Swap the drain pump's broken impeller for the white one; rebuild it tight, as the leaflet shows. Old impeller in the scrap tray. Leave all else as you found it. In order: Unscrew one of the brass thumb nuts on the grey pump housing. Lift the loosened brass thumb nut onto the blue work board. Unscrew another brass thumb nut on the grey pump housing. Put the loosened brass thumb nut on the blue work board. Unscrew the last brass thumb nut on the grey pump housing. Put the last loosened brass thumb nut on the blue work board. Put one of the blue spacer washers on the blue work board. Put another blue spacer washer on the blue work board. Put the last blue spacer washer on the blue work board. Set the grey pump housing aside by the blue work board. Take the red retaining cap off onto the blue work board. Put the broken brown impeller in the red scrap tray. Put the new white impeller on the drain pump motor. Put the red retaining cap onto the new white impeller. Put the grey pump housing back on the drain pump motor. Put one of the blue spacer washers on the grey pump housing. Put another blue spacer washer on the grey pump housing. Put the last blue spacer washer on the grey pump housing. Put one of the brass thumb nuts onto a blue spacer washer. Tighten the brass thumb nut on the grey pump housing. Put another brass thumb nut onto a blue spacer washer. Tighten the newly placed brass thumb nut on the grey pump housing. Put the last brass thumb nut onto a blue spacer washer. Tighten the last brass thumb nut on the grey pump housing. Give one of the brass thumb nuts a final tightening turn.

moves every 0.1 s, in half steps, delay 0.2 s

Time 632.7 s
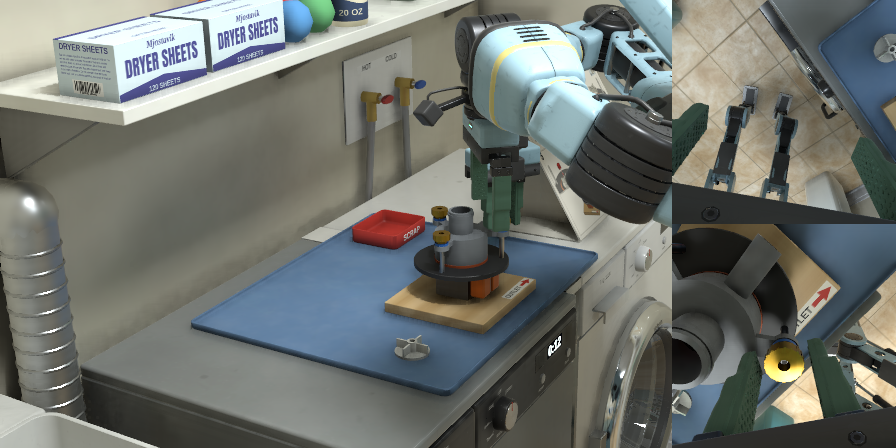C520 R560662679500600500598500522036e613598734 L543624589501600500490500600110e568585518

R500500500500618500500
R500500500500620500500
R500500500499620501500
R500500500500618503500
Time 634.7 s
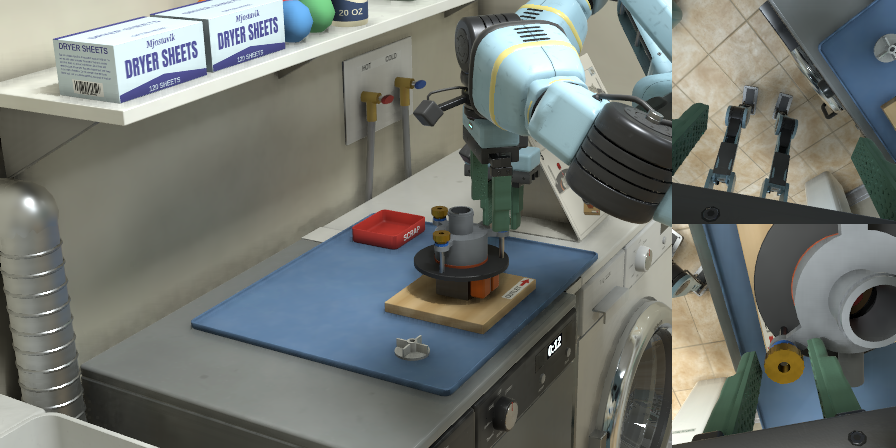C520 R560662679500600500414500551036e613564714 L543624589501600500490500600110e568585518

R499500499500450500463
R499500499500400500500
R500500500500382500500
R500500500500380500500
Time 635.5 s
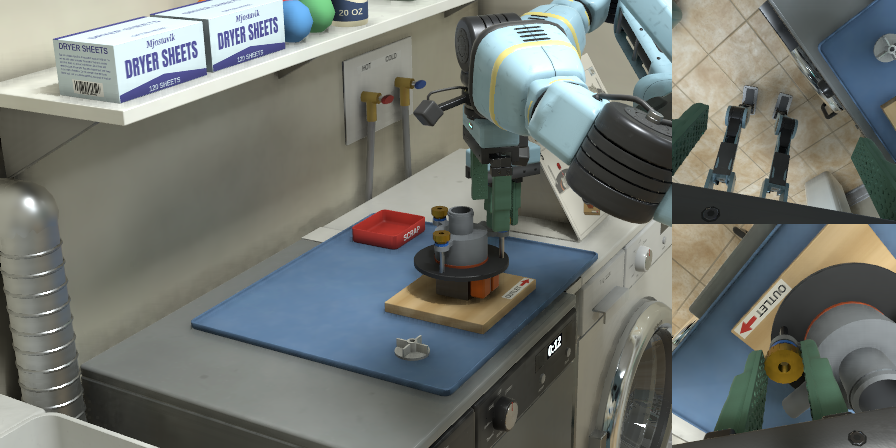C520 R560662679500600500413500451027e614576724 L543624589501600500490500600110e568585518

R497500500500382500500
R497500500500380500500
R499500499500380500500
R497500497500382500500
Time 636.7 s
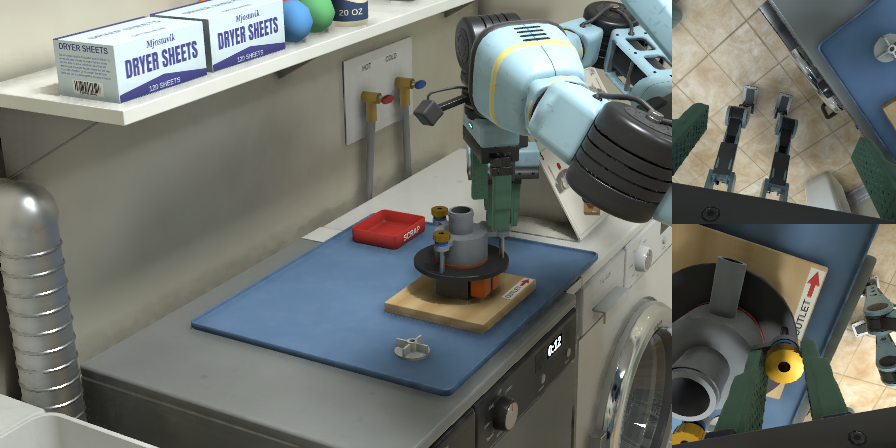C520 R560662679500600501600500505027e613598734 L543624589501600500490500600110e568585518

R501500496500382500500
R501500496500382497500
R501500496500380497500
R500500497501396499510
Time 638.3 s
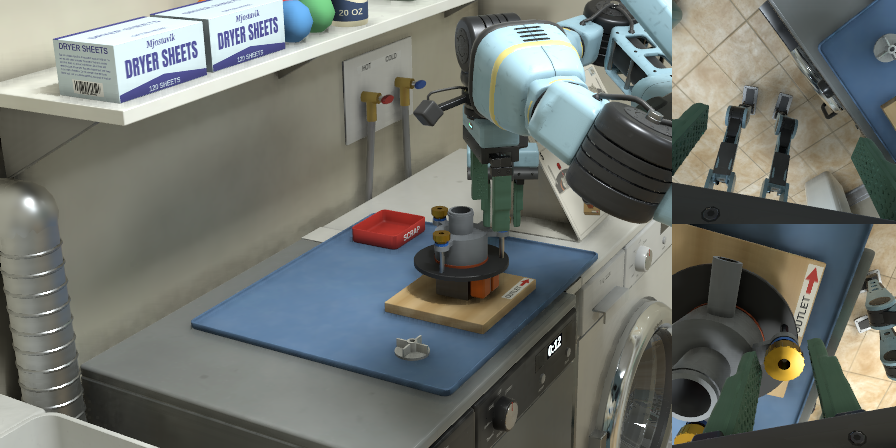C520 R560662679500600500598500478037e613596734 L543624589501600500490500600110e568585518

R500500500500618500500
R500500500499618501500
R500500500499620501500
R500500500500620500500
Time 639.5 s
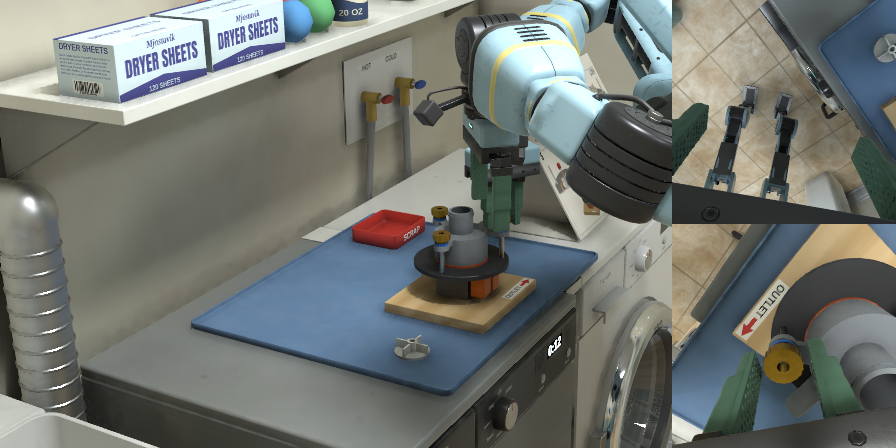C520 R560662679500600500403500477037e614573723 L543624589501600500490500600110e568585518

R500500500500568500500
R500500500500524500500
R500500500
hold
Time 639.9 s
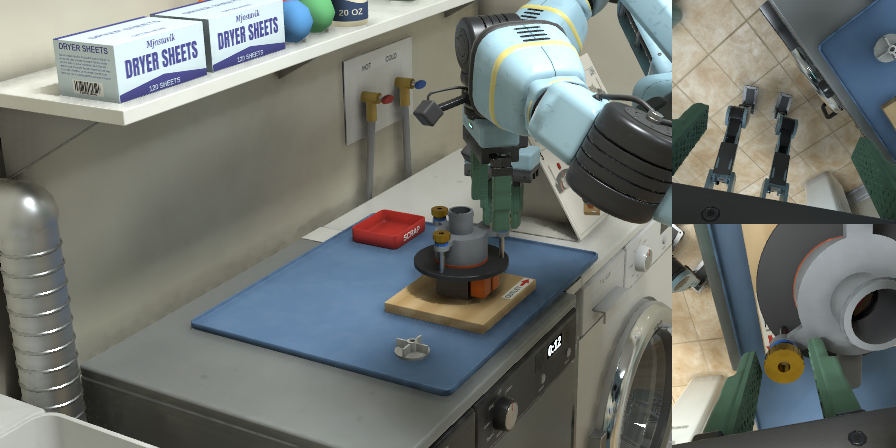C520 R560662679500600500413500549037e614564715 L543624589501600500490500600110e568585518

R500500500500492500463
R500500500500450500500
R500498500500404500500
R500498500500384500500
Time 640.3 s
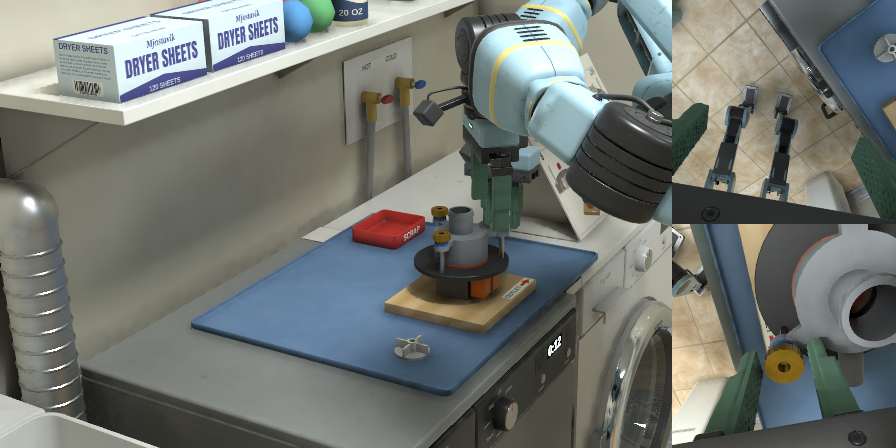C520 R560662679500600500413500549028e614565715 L543624589501600500490500600110e568585518

R500498500500382500500
R500498500500382500500
R499498499500382500500
R499498499500380500500
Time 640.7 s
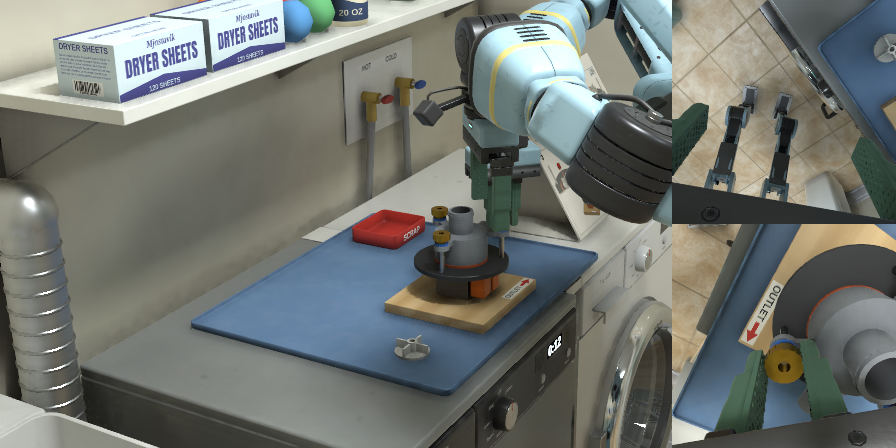C520 R560662679500600500404500472026e614574723 L543624589501600500490500600110e568585518

R499498499500380500500
R499498499500382500500
R499498499500382500500
R499498499500380500500
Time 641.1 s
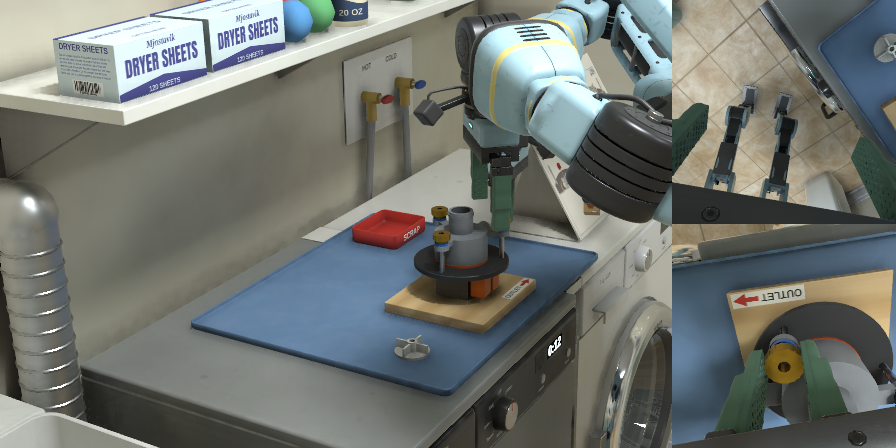C520 R560662679500600500452500412026e614583729 L543624589501600500490500600110e568585518

R499498499501380499500
R499498499501382499500
R497498497500382500500
R497498497500380500500
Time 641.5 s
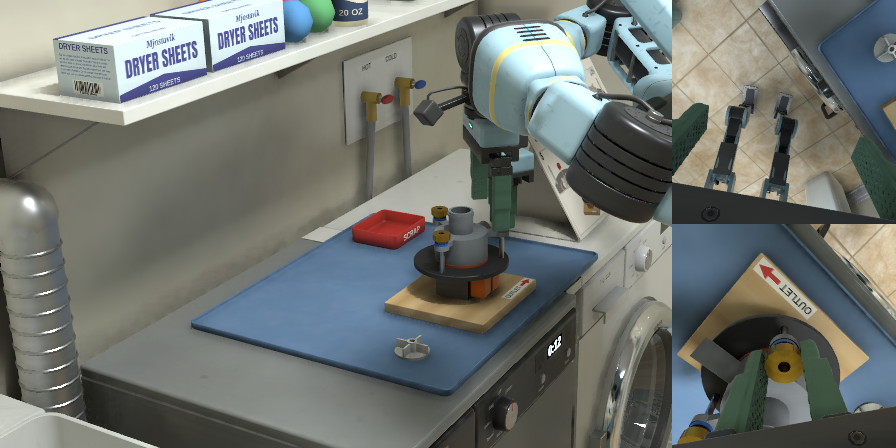C520 R560662679500600500548500412026e614591732 L543624589501600500490500600110e568585518

R498498496500380500500
R498498496500382500500
R500498497499382499500
R500498497499380499500
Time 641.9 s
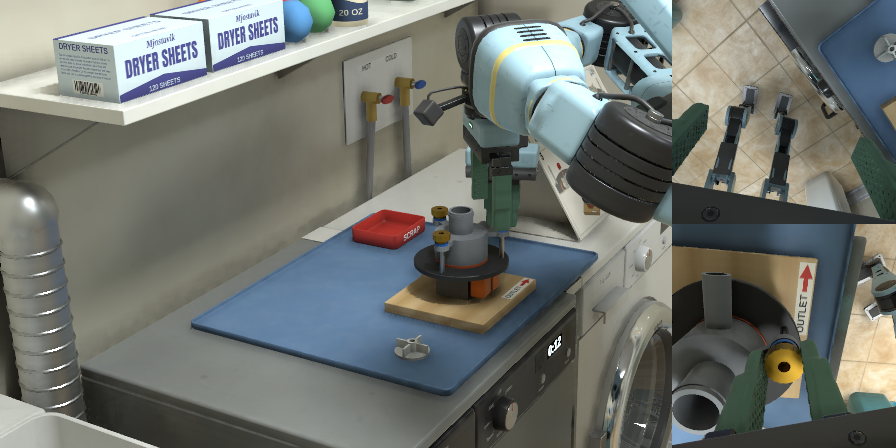C520 R560662679500600501599500483026e613597734 L543624589501600500490500600110e568585518

R500498497500380500500
R500498497500380500500
R500498497500382497500
R500498497501382499500
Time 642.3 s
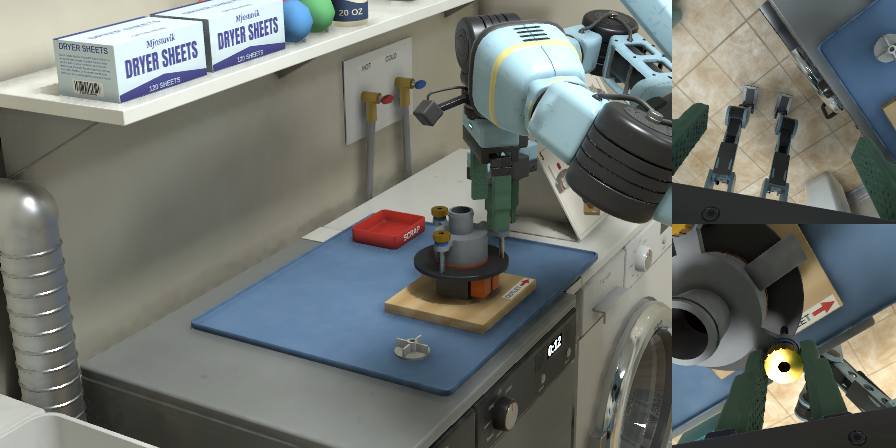C520 R560662679500600500575500566026e613601735 L543624589501600500490500600110e568585518

R500498497500398500510
R501500499500480500500
R501500499500568500500
R501500499500610500500
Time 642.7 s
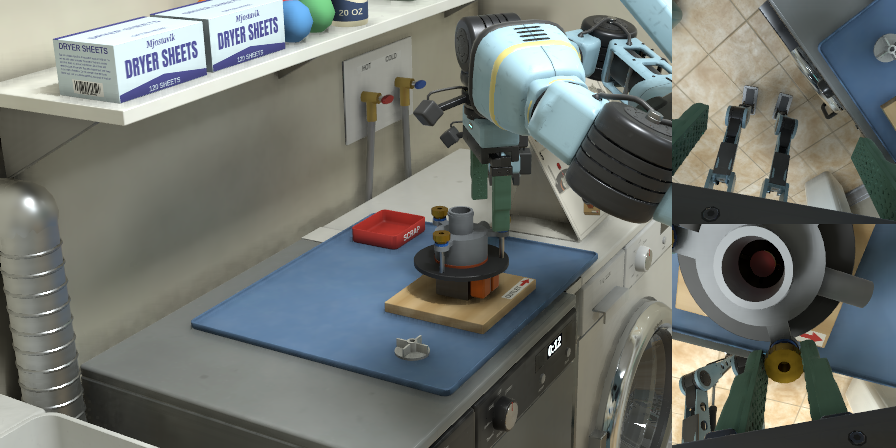C520 R560662679500600500508500600026e613603735 L543624589501600500490500600110e568585518

R501500499500620500500
R501500499500620500500
R499500499500620500500
R500500500499620501500
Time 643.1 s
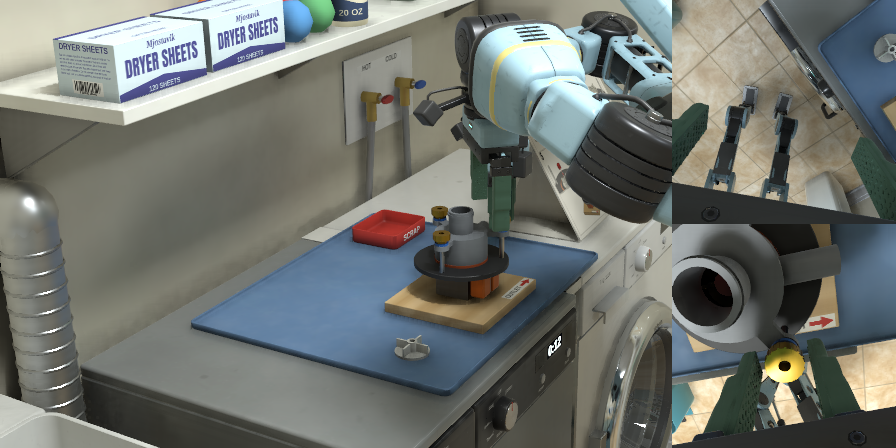C520 R560662679500600500562500578036e613601735 L543624589501600500490500600110e568585518

R500498500499618501500
R500500500500618500500
R500500500500620500500e501484496
R500500500499620501500
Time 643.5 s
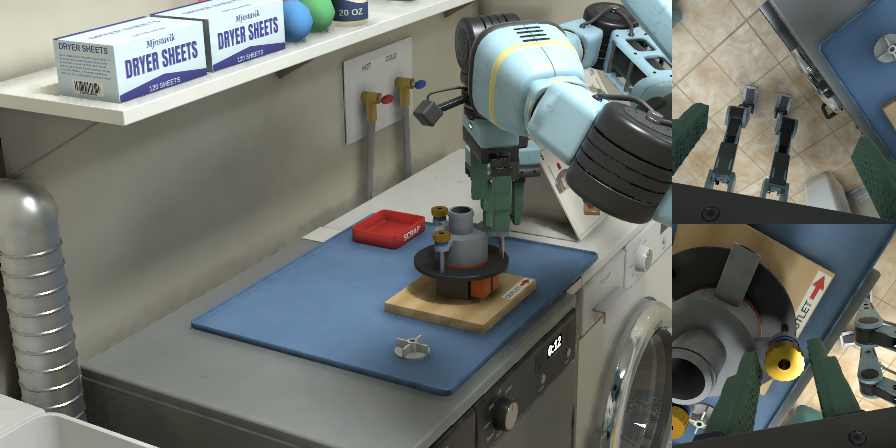C520 R560662679500600500600500500036e613597734 L543624589501600500490500600110e568585518

R500500500499618501500
R500500500500618500500
R500500500500618500500
R500500500500618500500
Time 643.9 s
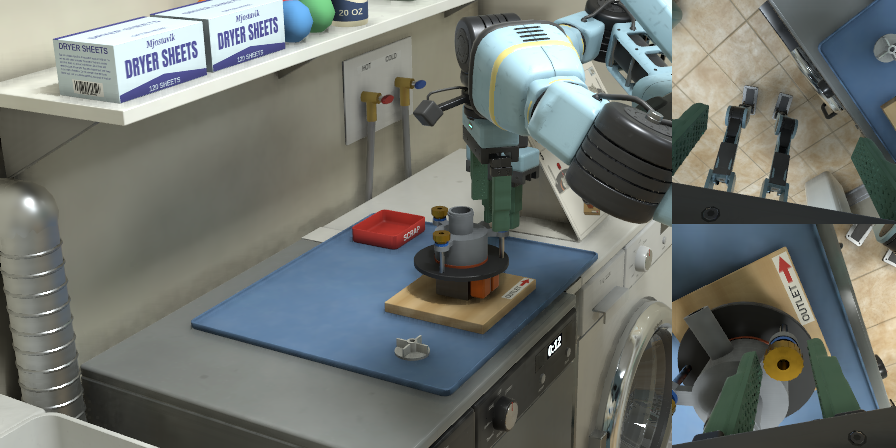C520 R560662679500600500562500422036e614593733 L543624589501600500490500600110e568585518

R500500500500618500500
R500500500500620500500
R500498500500620500500
R500498500500618500500
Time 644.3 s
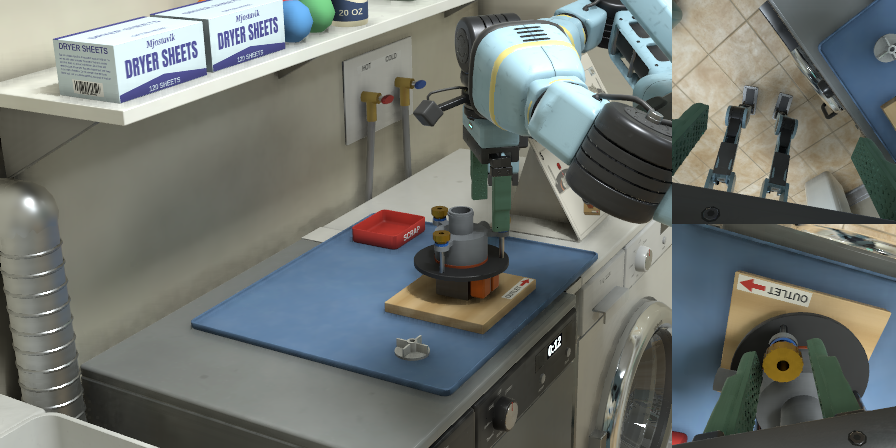C520 R560662679500600500478500402036e614586730 L543624589501600500490500600110e568585518

R500500500500618500500
R500500500501618501500
R500500500500620500500
R500500500500620500500
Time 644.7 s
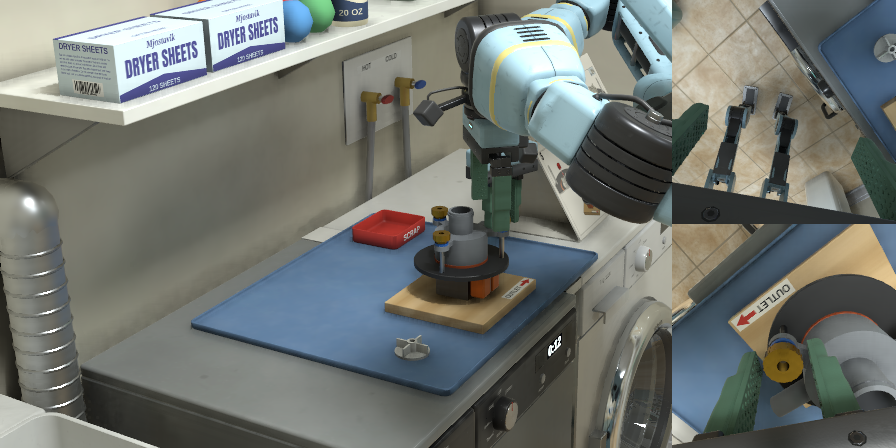C520 R560662679500600500410500456036e614577725 L543624589501600500490500600110e568584518

R500500500500610500500
R500500500500568500500
R500500500500524500500
R500500500
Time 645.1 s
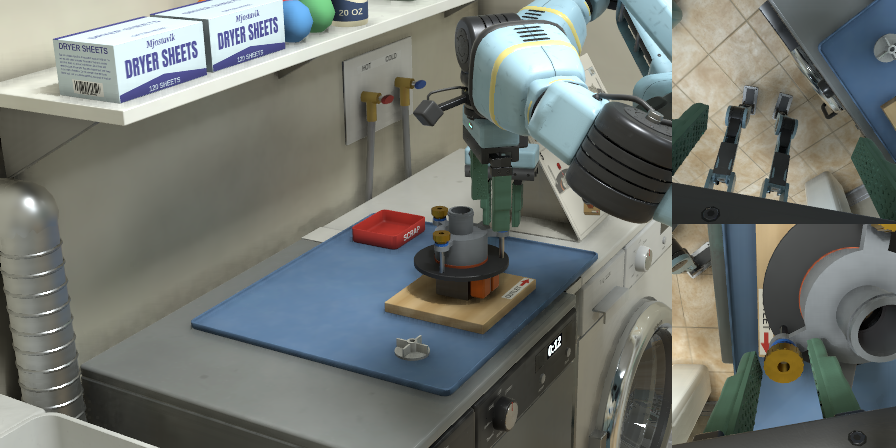C520 R560661679500600500405500533036e614567717 L543624589501600500490500600110e568584518

hold
R500500500500492500464
R500500500500452500500
R500500500500410500500
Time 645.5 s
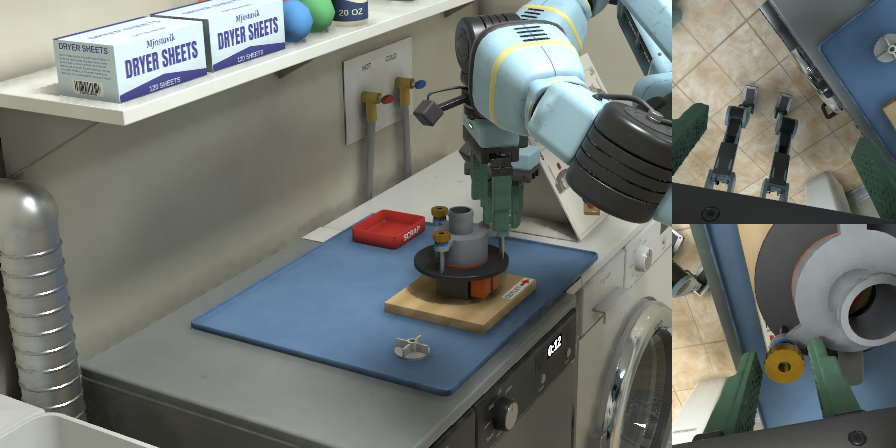C520 R560662679500600500414500551036e614565716 L543624589501600500490500600110e568584518

R500500500500392500500
R500500500500388500500
R500500500500388500500
R500500500500388500500
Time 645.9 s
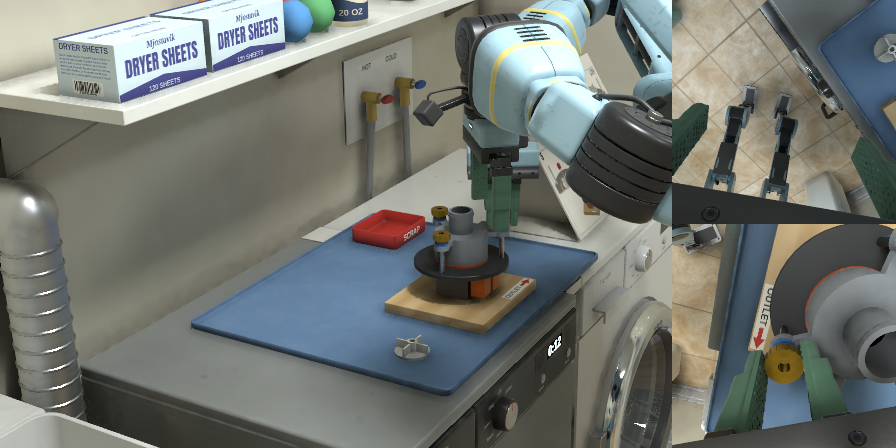C520 R560662679500600500400500508026e614572721 L543624589501600500490500600110e568585518

R499500499500386500500
R499500499500386500500
R499500499500388500500
R499500499501388499500
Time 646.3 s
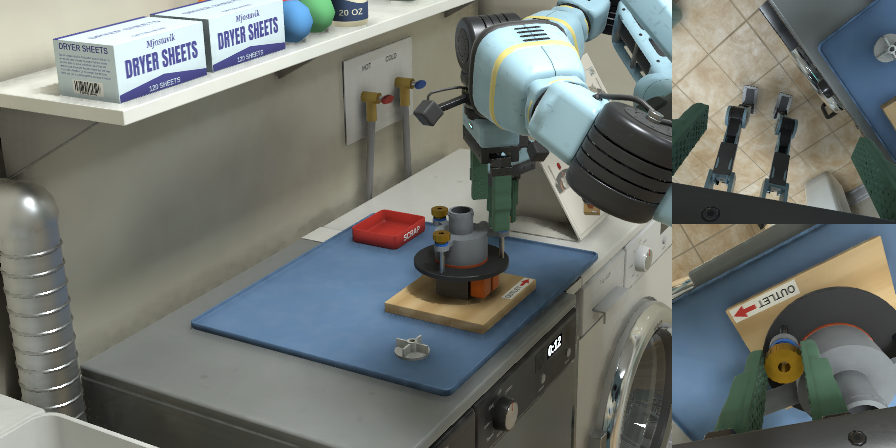C520 R560662679500600500428500431026e615581728 L543624589501600500490500600110e568584518

R499500499501388499500
R499500499500388500500
R499500499500388500500
R497500497500388500500
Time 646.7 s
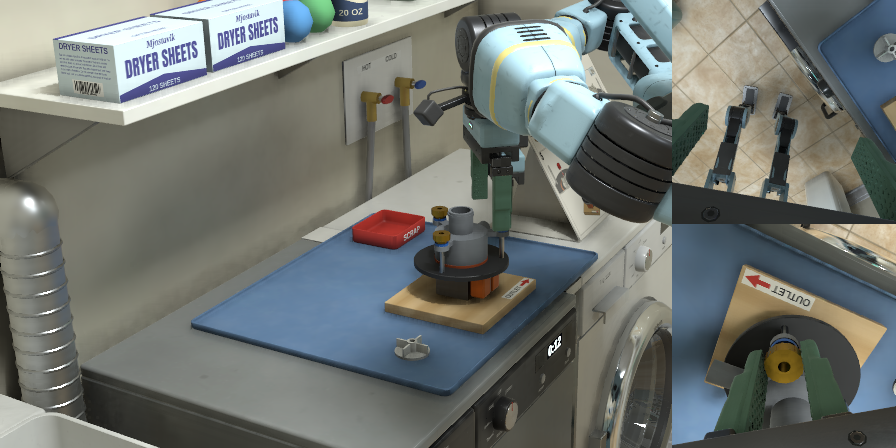C520 R560661679500600500515500401026e614589731 L543624589501600500490500600110e568584518

R497500497500388500500
R497500497500386500500
R498500496500386500500
R498500496500388500500
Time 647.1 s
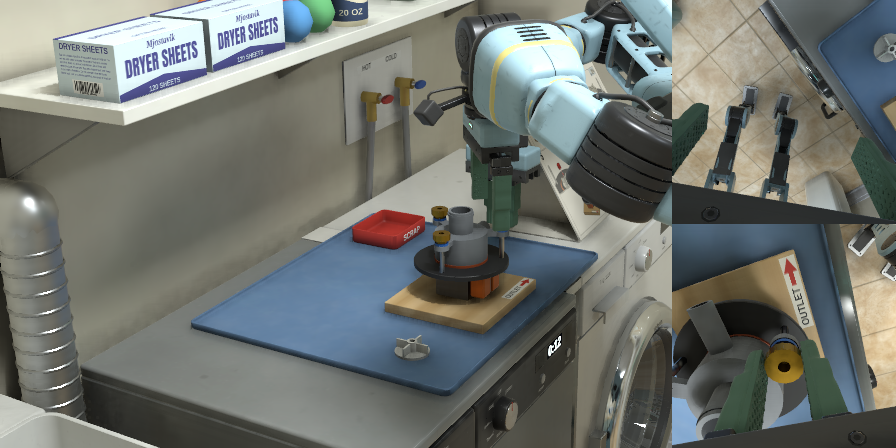C520 R560661679500600500578500437026e613595733 L543624589501600500490500600110e568584518

R500500497499388499500
R500500497499388499500
R500500497500388500500
R500500497500386500500
